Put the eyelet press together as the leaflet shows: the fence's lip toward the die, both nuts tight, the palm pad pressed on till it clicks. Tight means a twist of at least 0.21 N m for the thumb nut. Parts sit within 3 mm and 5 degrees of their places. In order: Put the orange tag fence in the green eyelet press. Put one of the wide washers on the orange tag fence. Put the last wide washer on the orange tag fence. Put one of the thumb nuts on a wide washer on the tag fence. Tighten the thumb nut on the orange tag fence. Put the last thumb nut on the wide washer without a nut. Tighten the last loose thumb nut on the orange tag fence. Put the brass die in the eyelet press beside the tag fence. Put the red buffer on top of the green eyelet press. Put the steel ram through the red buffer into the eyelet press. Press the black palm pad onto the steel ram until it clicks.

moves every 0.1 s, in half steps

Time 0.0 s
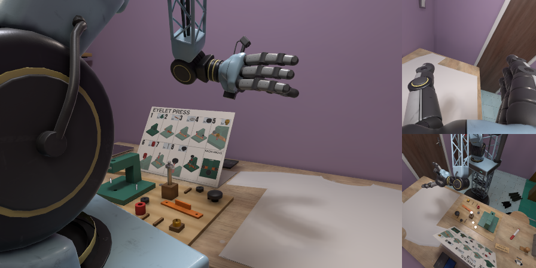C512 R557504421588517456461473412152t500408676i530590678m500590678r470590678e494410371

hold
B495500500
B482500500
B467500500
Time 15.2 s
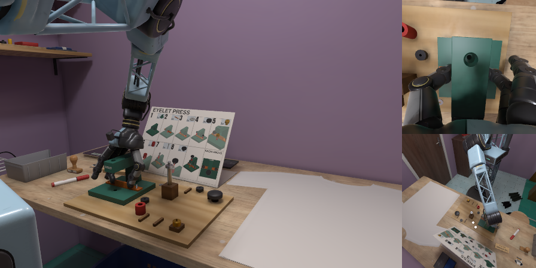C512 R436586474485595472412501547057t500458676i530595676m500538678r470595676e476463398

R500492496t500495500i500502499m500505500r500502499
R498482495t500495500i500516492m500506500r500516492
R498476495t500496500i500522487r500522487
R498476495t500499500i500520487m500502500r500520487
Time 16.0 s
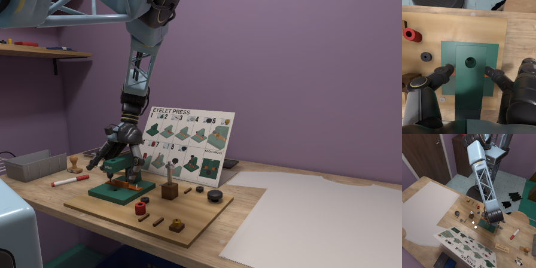C512 R436581473485595472412501547067t500454676i530618663m500544678r470618663e477458397

Ri500505496r500505496
Rt500493502i500509492m500507502r500508493
Rt500478505i500509492m500522504r500505495
Rt500463502i500505496m500537502r500503497
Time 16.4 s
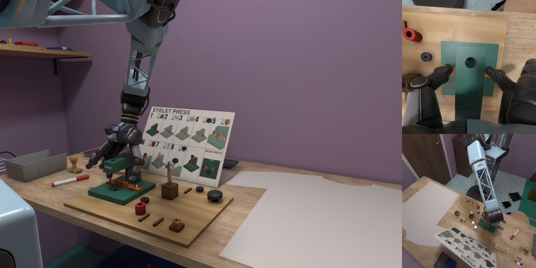C512 R436581473485595472412501547081t500447678i530623659m500551680r470624658e477458397

Rt500460499m500537499
Rt500474497m500526496
Rm500513497
Rt500494497
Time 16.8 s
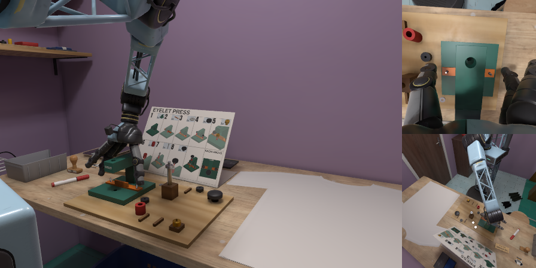C512 R436581473485595472412501547152t500411678i530624657m500589679r470624657e477458397

hold
Rt500498499m500498500
R500496500t500503499m500494500
R503494503t500507500m500491500
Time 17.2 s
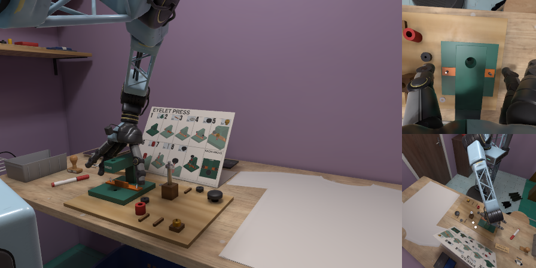C512 R436581473485595472412501547152t500409676i530625657m500588678r470624657e477458397

R507490509t500510500m500490500
R511490517t500510500m500490500
R517492523t500509499m500490499
R521496529t500507499m500489499
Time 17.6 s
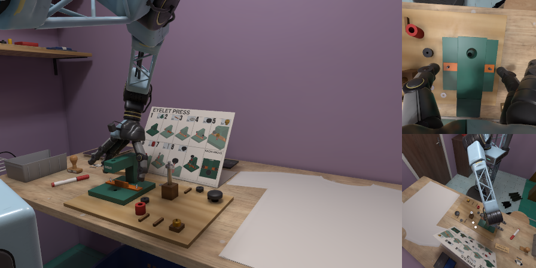C512 R438579476485595472412500547130t500421677i530625657m500574678r470624657e476460398

R529498536t500506499m500489499
R534500540t500506500m500489500
R538504542t500507500m500489501
R541504543t500508500m500489501
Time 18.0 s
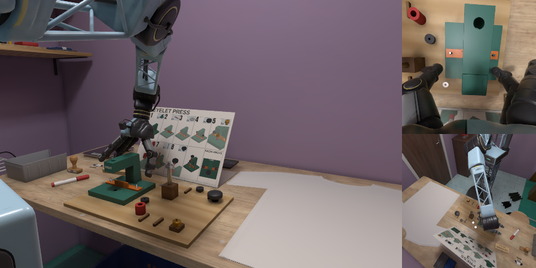C512 R445579484485595471412500547110t500428676i530625657m500561678r470624657e474468400

R545504540t500509500m500489500
R544504538t500509500m500488500
R545506534t500509500m500488495
R549508529t500509500m500488490
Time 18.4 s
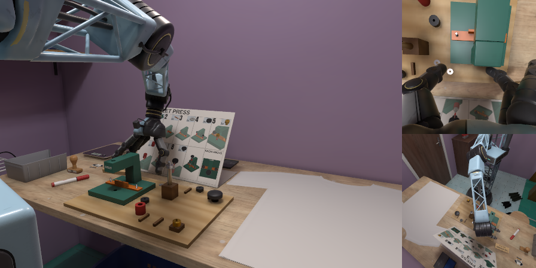C512 R455580493485595471412500547086t500437676i530625657m500547677r470624657e470480402

R549510516504502495500t500509500m500489485
R544510503509506493500t500510500m500490487
R536506494515508489500t500510499m500497493
R528506489518510487500t500510494m500497496
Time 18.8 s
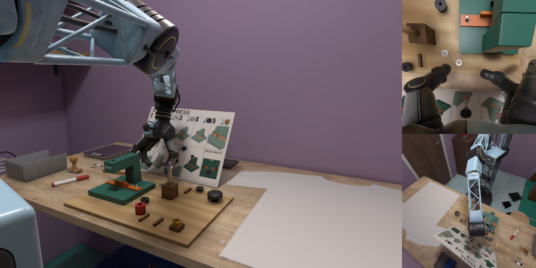C512 R464582494488597477414502551062t500448676i530625657m500534662r470624657e475478401

R518508485519512488500t500511489e551418477
R514510484519512490500t500511486
R511510483516508491500t500509488
R506512485514506492500t500503493
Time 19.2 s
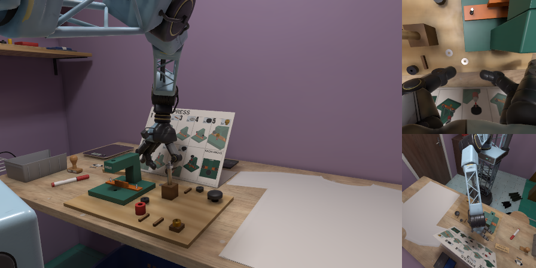C512 R467584492495599490418502557047t500462663i530625657m500533660r470624657e483464397

R504514489511506493500t500501496
R504512489510506495500t500500498
R503512491508504496500t500502500
R501512492507504498500t500500503i500498501m500496499r500499501
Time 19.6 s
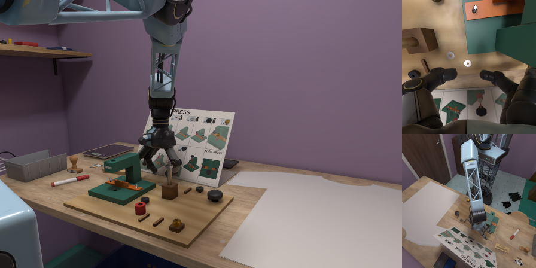C512 R468587490499600497421501561046t500464658i530625657m500533660r470624657e484457395

R500512496t500499501i500500499m500499500r500501500
R501508496503502499500t500499500i500501499m500499500
R501508498503502499500t500502498m500502500
hold
